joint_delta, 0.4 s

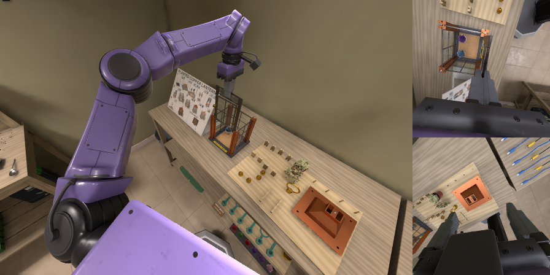R joints 167 17 -22 85 17 -91 49, 462 -479 400, 0 0 -100, -71 -71 0, 94. L joints 124 19 57 55 93 114 -122, 613 173 374, -2 -5 -100, -92 38 0, 3. Torso joints 842. Base. Head 26 50. Camera 120 34 693, 58 28 -77, 44 -90 0

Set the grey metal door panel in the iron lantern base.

L487516505528500470525498
